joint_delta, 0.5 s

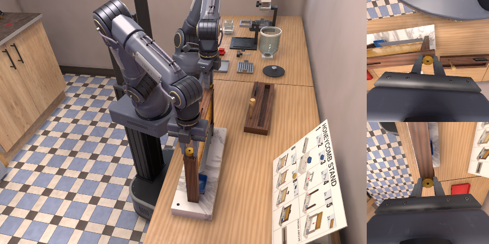R joints 6 8 -18 97 -17 68 61, 385 -410 318, 0 0 -100, 98 20 0, 27. L joints -34 28 26 106 -24 68 -106, 287 -55 321, 0 0 -100, -5 100 0, 27. Torso joints 577. Base. Camera 696 -938 981, -39 64 -66, 88 47 -6

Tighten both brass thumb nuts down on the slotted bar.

R468501459500510499948492 L537511549499478510295492 B500500500
